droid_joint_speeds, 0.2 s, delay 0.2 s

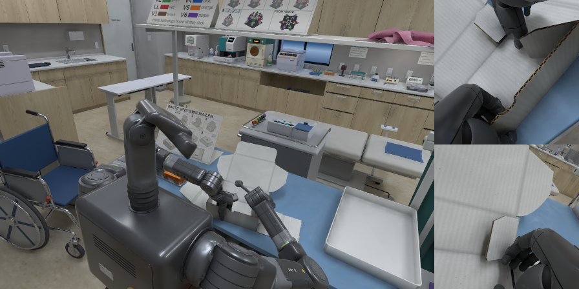R joints 51 24 -59 97 18 -75 74, 563 -59 25, 16 24 -96, 97 -19 12, 30, tips 16 30 122, 20 74 125, 4 76 124, -13 80 122, -28 82 109. L joints 82 28 -97 110 53 -77 84, 432 43 17, -20 -1 -98, -98 8 20, 0, tips 17 -43 121, 20 -57 123, 4 -54 121, -12 -53 120, -28 -58 109. Torso joints 307. Base. Camera -287 -373 788, 75 48 -45, 56 -83 4

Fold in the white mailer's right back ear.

[-0.03, 0.51, 0.26, 0.64, 0.57, 0.03, -0.18, 0.53, 0.000, -0.013, -0.001, 0.002, 0.005, -0.002, 0.000, 0.006, -0.001, 0.000, 0.000, 0.000, 0.000, 0.000, 0.000, 0.00, 0.00, 0.00, 0.00, 0.00, 0.00, 0.00, 1.00, 0.000, 0.000, 0.000, 0.000, 0.000, 0.000, 0.000, 0.000, 0.000, 0.000, 0.000, 0.000, 0.000, 0.000, 0.000, 0.000, 0.000, 0.000, 0.00]
